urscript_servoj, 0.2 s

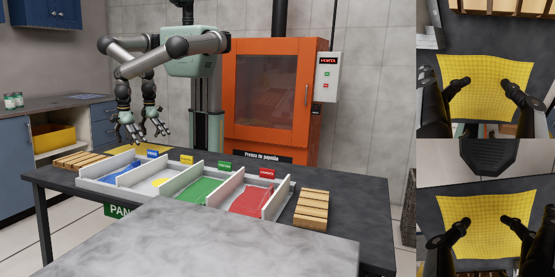R joints 90 5 -119 110 -63 -10 93, 363 4 62, 0 0 -100, -17 99 0, 54, tips 0 -37 145, 23 101 131, 0 35 146, -23 103 129. L joints 87 8 -114 77 -65 2 -100, 542 29 63, 0 0 -100, 17 -99 0, 55, tips 0 37 145, 23 -96 135, 0 -35 146, -23 -99 132. Torso joints 817. Base. Camera 1484 1253 460, -77 -59 -25, -61 79 1
servoj([1.5634, 0.0820, -2.0769, 1.9179, -1.0960, -0.1752, 1.6277]) # right
rq_move(145) # right
set_thumb([0.000, -0.037, 0.145]) # right
set_index([0.023, 0.101, 0.131]) # right
set_middle([0.000, 0.035, 0.146]) # right
set_ring([-0.023, 0.103, 0.129]) # right
servoj([1.5165, 0.1410, -1.9939, 1.3494, -1.1380, 0.0397, -1.7464]) # left
rq_move(144) # left
set_thumb([0.000, 0.037, 0.145]) # left
set_index([0.023, -0.096, 0.135]) # left
set_middle([0.000, -0.035, 0.146]) # left
set_ring([-0.023, -0.099, 0.132]) # left
set_torso([0.817])
set_base([0.000, 0.000, 0.0000])

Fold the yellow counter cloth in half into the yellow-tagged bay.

servoj([1.5400, 0.0780, -2.0972, 1.8930, -1.0753, -0.1913, 1.6121]) # right
rq_move(144) # right
set_index([0.023, 0.102, 0.129]) # right
set_middle([0.000, 0.036, 0.146]) # right
set_ring([-0.023, 0.102, 0.129]) # right
servoj([1.4948, 0.1348, -2.0060, 1.3273, -1.1165, 0.0280, -1.7627]) # left
rq_move(143) # left
set_index([0.023, -0.100, 0.131]) # left
set_middle([0.000, -0.036, 0.146]) # left
set_ring([-0.023, -0.103, 0.129]) # left
set_base([0.000, 0.000, -0.0002])
